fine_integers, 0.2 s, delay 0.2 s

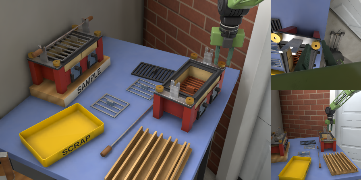R 923 -263 134, 0 0 -100, -49 -87 0, 34. Base. Camera 64 416 797, 74 -29 -60, -35 -94 1
92297,-26284,13353,30376,-7904,27,3392,0,0,0

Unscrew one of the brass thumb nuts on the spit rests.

92230,-26323,13134,29745,-10019,-11,3369,-11,9,-2
